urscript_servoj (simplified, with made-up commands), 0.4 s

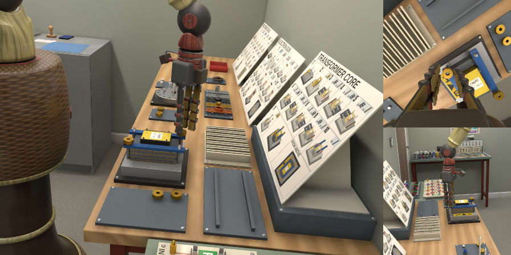R joints 38 21 34 91 0 35 18, 469 -344 110, -1 0 -100, -83 -56 1, 31. Torso joints 303. Base. Camera 113 -1156 498, 39 83 -41, 92 -39 9
servoj([0.6656, 0.3702, 0.5919, 1.5805, -0.0050, 0.6050, 0.3114])
rq_move(194)
set_torso([0.303])
set_base([0.000, 0.000, 0.0000])

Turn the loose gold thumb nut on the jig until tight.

servoj([0.6631, 0.3790, 0.5988, 1.5774, -0.0029, 0.5892, -0.3375])
set_base([0.000, 0.000, 0.0001])
